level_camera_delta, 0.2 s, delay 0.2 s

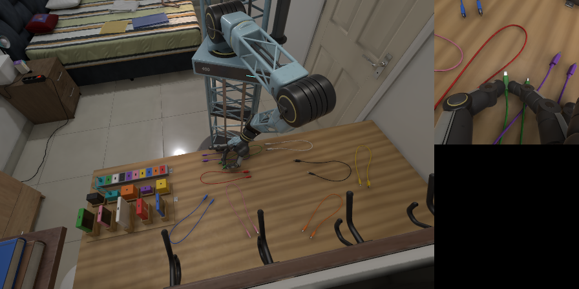R 10 989 576, -53 77 -37, -61 -5 79, 1, tips 0 -14 174, 30 125 157, 0 11 178, -30 114 166. Camera 1016, -3 81 58, 100 4 0

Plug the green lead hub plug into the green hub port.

R515424498500510500499t500529483i500502499m500453467r500504497
